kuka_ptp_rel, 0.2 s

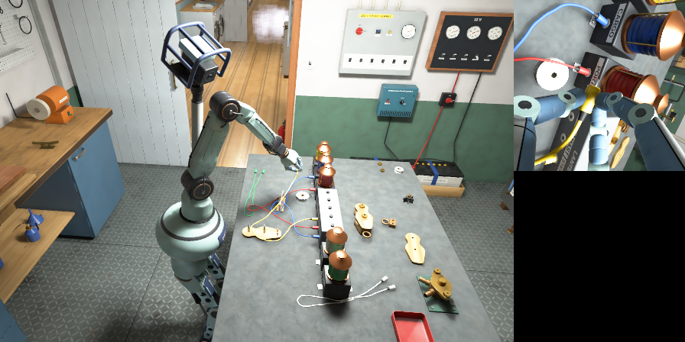R joints -35 12 124 76 -7 -43, 456 298 192, 58 31 -76, 81 -12 57, 7, tips 0 -24 145, 6 -1 147, -4 0 146. Torso joints 309. Base. Camera 352 -1206 1196, -7 82 -57, 100 9 1

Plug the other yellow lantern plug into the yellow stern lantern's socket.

PTP_REL {A1 -6.06, A2 6.06, A3 -5.19, A4 8.49, A5 -8.53, A6 3.52}
GRIP(23.0)
